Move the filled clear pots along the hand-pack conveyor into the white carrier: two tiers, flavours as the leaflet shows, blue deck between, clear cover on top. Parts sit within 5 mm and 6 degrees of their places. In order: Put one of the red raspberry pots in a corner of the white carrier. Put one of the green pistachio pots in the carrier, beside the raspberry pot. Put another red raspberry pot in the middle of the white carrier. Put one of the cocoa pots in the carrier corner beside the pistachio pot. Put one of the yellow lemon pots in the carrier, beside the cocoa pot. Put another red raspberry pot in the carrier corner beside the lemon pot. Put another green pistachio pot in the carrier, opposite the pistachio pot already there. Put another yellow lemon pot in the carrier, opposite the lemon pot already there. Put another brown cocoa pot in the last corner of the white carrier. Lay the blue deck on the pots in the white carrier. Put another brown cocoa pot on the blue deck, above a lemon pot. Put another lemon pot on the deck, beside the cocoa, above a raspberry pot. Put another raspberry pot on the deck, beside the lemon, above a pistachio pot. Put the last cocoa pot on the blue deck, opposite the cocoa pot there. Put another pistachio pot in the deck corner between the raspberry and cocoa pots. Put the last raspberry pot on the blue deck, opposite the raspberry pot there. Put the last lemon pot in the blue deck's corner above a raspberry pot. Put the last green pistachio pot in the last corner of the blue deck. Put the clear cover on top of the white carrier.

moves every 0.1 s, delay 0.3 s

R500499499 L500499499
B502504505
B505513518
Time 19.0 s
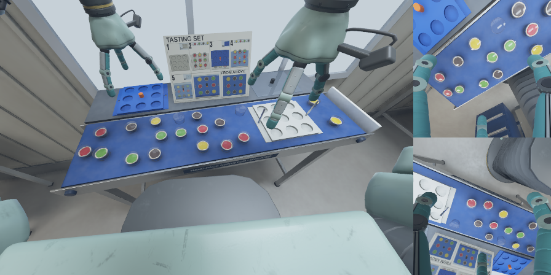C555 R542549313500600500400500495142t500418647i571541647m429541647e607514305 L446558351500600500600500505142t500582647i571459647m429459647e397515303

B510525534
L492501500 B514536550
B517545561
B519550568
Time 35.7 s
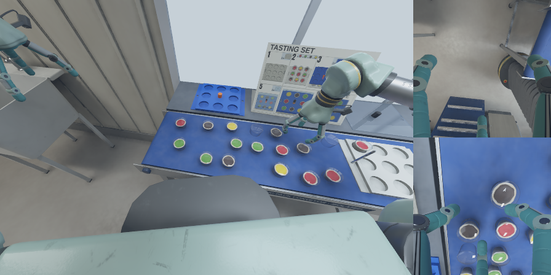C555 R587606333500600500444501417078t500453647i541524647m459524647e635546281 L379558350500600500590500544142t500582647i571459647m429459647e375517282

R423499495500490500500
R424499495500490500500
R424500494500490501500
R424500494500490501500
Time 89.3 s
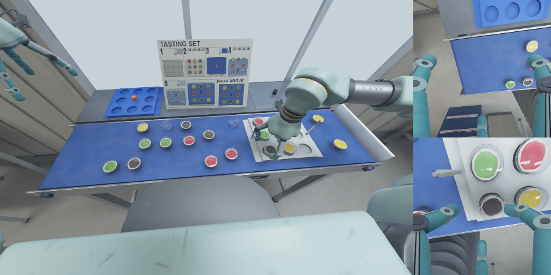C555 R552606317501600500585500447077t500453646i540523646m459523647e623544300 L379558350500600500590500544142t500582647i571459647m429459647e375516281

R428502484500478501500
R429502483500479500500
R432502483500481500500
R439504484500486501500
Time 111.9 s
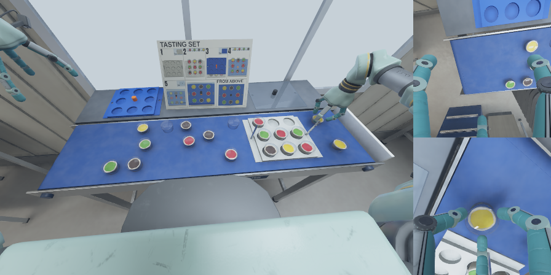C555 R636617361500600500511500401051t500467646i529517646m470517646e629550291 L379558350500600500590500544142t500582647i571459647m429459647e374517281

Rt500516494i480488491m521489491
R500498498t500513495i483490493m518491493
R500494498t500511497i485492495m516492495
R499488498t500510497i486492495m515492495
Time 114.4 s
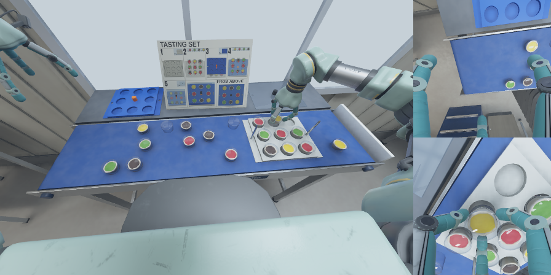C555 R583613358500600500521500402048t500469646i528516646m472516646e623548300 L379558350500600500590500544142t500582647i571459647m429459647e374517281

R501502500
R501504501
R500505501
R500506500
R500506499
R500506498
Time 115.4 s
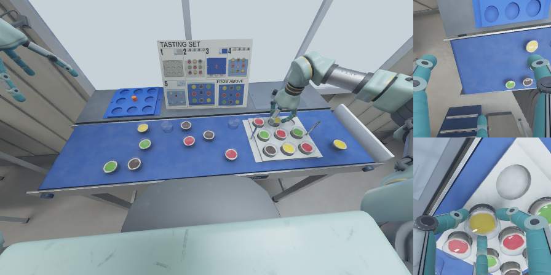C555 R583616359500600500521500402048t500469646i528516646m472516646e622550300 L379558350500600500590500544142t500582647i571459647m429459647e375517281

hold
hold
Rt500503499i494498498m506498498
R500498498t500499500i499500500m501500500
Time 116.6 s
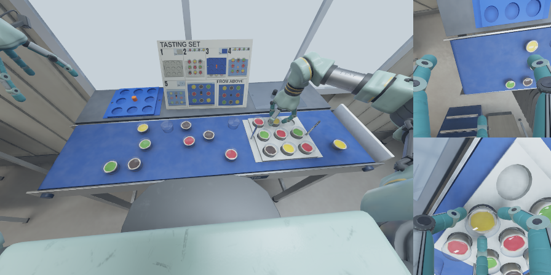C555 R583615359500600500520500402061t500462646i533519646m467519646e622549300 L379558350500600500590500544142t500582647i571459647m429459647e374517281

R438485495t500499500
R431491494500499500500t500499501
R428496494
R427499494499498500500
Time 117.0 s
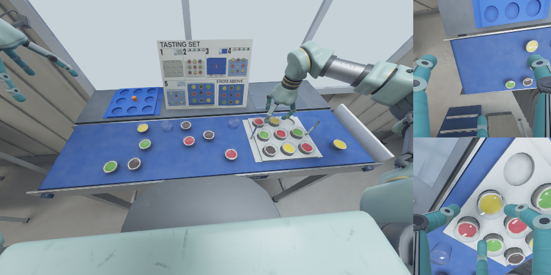C555 R572608359500600500521500402076t500454646i540523646m460523646e617546306 L379558350500600500590500544142t500582647i571459647m429459647e374517281

R427500494
R427500494
R427500494500499500500
R427501494
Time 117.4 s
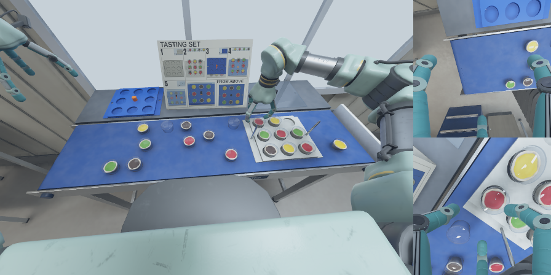C555 R547607358500600500523500403077t500453647i540523646m460523646e604546316 L379558350500600500590500544142t500582647i571459647m429459647e375517281

R427501494501498500500
R427501494
R427500494
R428500494500499501500
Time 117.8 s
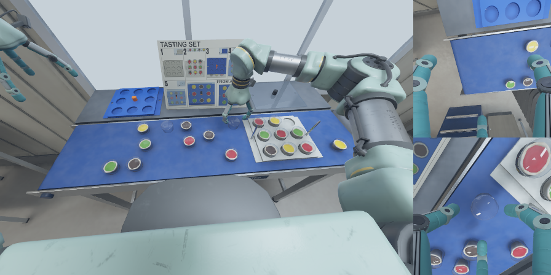C555 R527607357501600499524499403077t500453647i540523646m460523646e586547325 L379558350500600500590500544142t500582647i571459647m429459647e375517281

R428501494500499501500
R430501494
R437503494
R448506495501499501500
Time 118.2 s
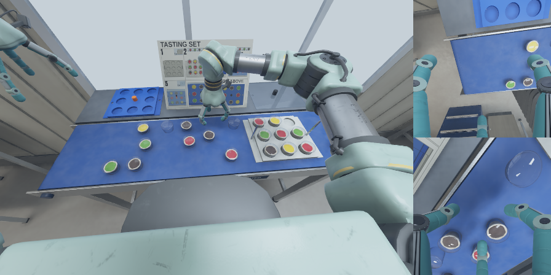C555 R501608356501600499525499403077t500453647i540523646m460523646e566547330 L379558350500600500590500544142t500582647i571459647m429459647e375517281

R465509496
R480510497
R492508498
hold
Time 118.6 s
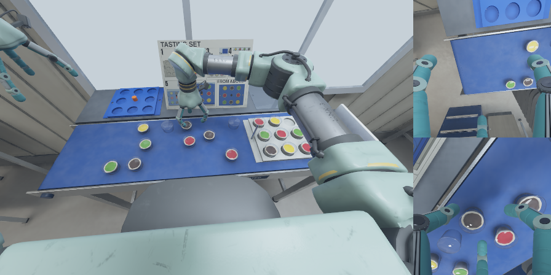C555 R483610355500600500526500403077t500453647i540523646m460523646e549549331 L379558350500600500590500544142t500582647i571459647m429459647e375517281

R500501499
hold
hold
hold
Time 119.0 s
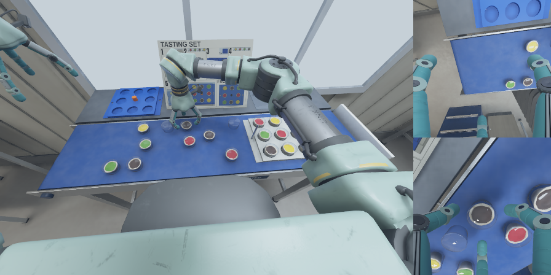C555 R480612355500600500526500404077t500453647i540523646m460523646e546550330 L379558350500600500590500544142t500582647i571459647m429459647e375517281

hold
R503498499
hold
hold
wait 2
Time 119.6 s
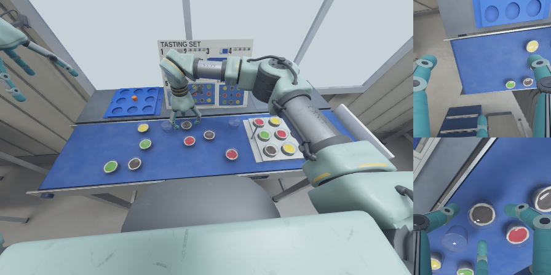C555 R480612355500600500526500404077t500453647i540523646m460523646e547550331 L379558350500600500590500544142t500582647i571459647m429459647e375517281

R501506498t500508500i493496501m507496501
R501512498t500512500i490494501m510494501
R502517498t500512500i490494500m510494500
R501515499t500503499i497498499m503498499
R502511499t500512497i486492496m514492496
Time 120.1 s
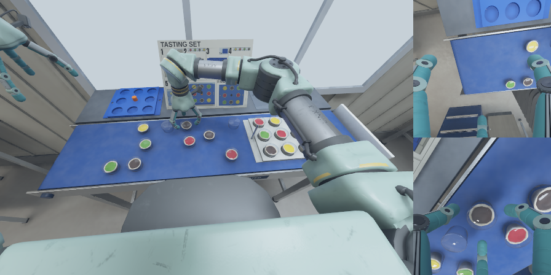C555 R480613355500600500526500404071t500456647i538522647m462522647e547551331 L379558350500600500590500544142t500582647i571459647m429459647e375517281

Rt500504499i496498499m504498499
Rt500513497i485491495m515491495
Rt500520493i476486489m525485489
Rt500523491i473484486m528484486
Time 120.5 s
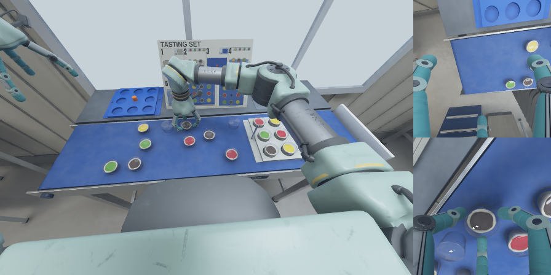C555 R480618355500600500526500404050t500467646i528516646m471517646e547554330 L379558350500600500590500544142t500582647i571459647m429459647e375517281

R501499499t500520492i476486488m525486488
R501495499t500518494i478487491m522487491
R502489499t500516495i480488492m520488492
R507478499t500515495i482489492m519489492
R515470500t500514495i482489493m518489493
R532469500i483490493m517490493
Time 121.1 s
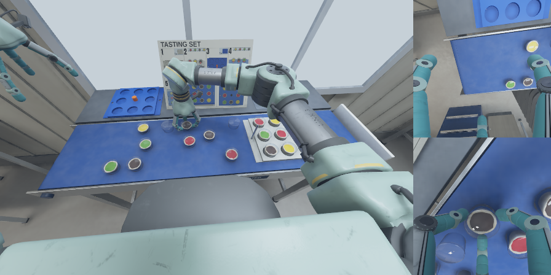C555 R481618355500600500526500404048t500468646i527516645m473516646e547553330 L379558350500600500590500544142t500582647i571459647m429459647e375517281

R549472501t500513496i484490494m516490494
R563479502e557489499
R570485503m516491494e562495496
R573491503
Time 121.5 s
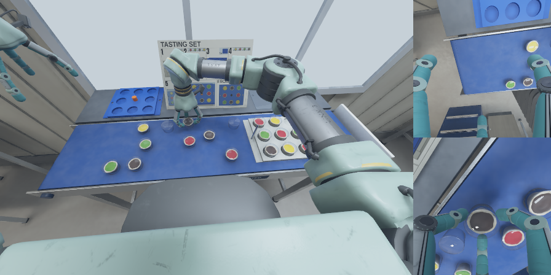C555 R488609355500600500526500404048t500468646i527516646m472516646e555547331 L379558350500600500590500544142t500582647i571459647m429459647e375517281

R574493503i485491494
R574496503m515491494
R574496503
R574496503t500512496
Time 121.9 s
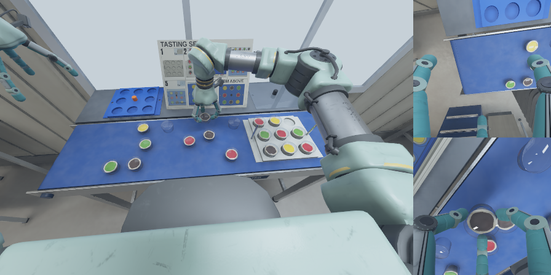C555 R507605356499600500526501404048t500468646i528516646m472516646e575546328 L379558350500600500590500544142t500582647i571459647m429459647e375517281

R574496503
R575497503
R575497503
R575497503
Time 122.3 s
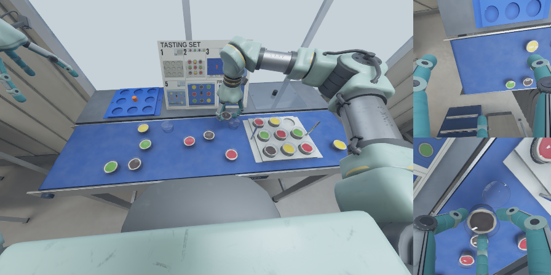C555 R533604357500600500526501404048t500468646i528516646m472516646e595545321 L379559350500600500590500544142t500582647i571459647m429459647e375517281

R574496503
R574496503
R574497503
R574498503
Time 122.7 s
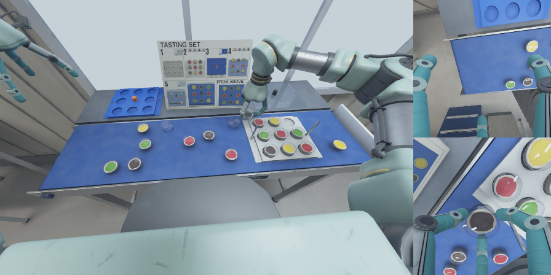C555 R553604358500600500526500404048t500467646i528516646m472516646e610543311 L379559350500600500590500544142t500582647i571459647m429459647e374517281

R574499503
R573503503
R570509503
R559517502
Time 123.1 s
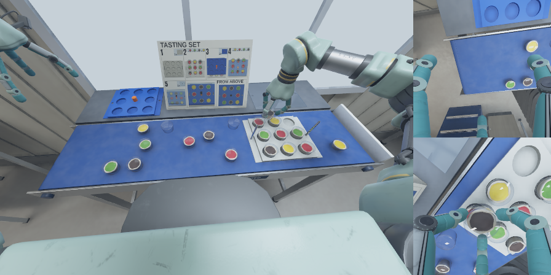C555 R577603359500600500526500404048t500467646i528516646m472516646e621543301 L379559350500600500590500544142t500582647i571459647m429459647e374517281

R544523501
R527524500
R513520499
R505512499
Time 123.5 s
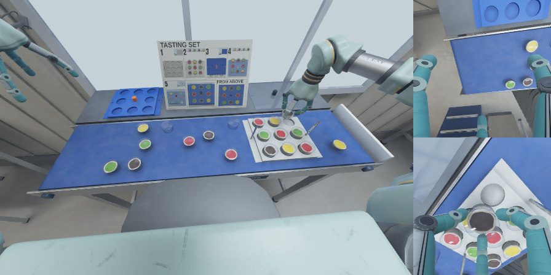C555 R597607359499600500526500404048t500467646i528516646m472516646e627545294 L379559350500600500590500544142t500582647i571459647m429459647e374517281

R501505499
hold
hold
hold
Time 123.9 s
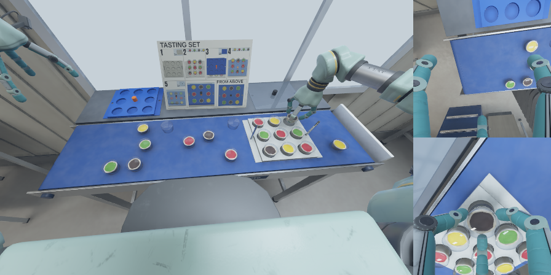C555 R602613359500600500526500404048t500467646i528516646m472516646e628547293 L379559350500600500590500544142t500582647i571459647m429459647e374517281

hold
hold
R499499499
R498499499
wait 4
